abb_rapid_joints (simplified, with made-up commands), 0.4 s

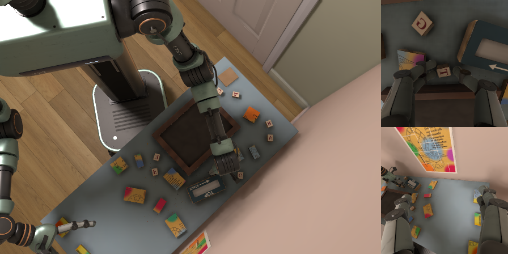R joints 17 7 94 51 -80 52, 596 -121 282, 41 68 -61, 74 -64 -22, 126, tips 0 -75 146, 12 74 147, -12 74 147. L joints 7 19 74 18 -83 109, 443 382 30, -2 2 -100, 40 -92 -2, 32, tips 0 25 145, 12 -24 147, -12 -24 146. Torso joints 885. Base. Camera 486 249 1361, -16 3 -99, 21 98 0
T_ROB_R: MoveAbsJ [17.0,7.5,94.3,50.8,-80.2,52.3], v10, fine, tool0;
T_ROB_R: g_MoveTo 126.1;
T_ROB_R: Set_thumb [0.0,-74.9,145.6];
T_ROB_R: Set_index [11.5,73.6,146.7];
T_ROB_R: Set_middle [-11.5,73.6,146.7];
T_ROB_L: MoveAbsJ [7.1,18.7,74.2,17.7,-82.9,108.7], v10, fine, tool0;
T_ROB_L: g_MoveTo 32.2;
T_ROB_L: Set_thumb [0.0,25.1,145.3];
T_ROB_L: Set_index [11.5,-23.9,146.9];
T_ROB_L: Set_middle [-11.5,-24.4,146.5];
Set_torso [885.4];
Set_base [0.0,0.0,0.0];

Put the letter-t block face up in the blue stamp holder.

T_ROB_L: MoveAbsJ [7.2,18.5,73.4,17.4,-82.0,108.6], v20, fine, tool0;
T_ROB_L: g_MoveTo 19.7;
T_ROB_L: Set_thumb [0.0,19.3,144.3];
T_ROB_L: Set_index [11.5,-17.9,145.9];
T_ROB_L: Set_middle [-11.5,-18.9,145.5];
Set_base [0.1,0.0,0.0];
